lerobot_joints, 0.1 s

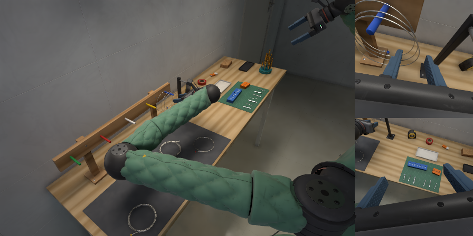R joints 81 64 -36 125 -87 85 6, 629 -288 422, 61 44 -66, 73 -64 25, 110. L joints 89 46 -90 120 -155 97 94, 828 216 140, 82 37 -44, 42 -91 0, 44. Torso joints 500. Base. Camera -9 648 763, 70 -35 -62, -48 -88 -5
{"right_j1.pos": 81.1, "right_j2.pos": 64.3, "right_j3.pos": -35.5, "right_j4.pos": 125.4, "right_j5.pos": -86.9, "right_j6.pos": 85.3, "right_j7.pos": 6.0, "right_grip.pos": 100, "left_j1.pos": 88.7, "left_j2.pos": 46.1, "left_j3.pos": -89.5, "left_j4.pos": 119.5, "left_j5.pos": -155.1, "left_j6.pos": 97.2, "left_j7.pos": 93.7, "left_grip.pos": 40, "t1.pos": 499.8, "forward.pos": 0.0, "left.pos": 0.0, "turn_left.pos": 0.0}

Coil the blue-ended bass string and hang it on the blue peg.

{"right_j1.pos": 81.0, "right_j2.pos": 64.4, "right_j3.pos": -35.5, "right_j4.pos": 125.5, "right_j5.pos": -87.0, "right_j6.pos": 85.2, "right_j7.pos": 6.0, "right_grip.pos": 100, "left_j1.pos": 90.1, "left_j2.pos": 45.6, "left_j3.pos": -87.4, "left_j4.pos": 122.2, "left_j5.pos": -147.2, "left_j6.pos": 100.7, "left_j7.pos": 94.0, "left_grip.pos": 40, "t1.pos": 500.6, "forward.pos": 0.1, "left.pos": 0.0, "turn_left.pos": 0.0}
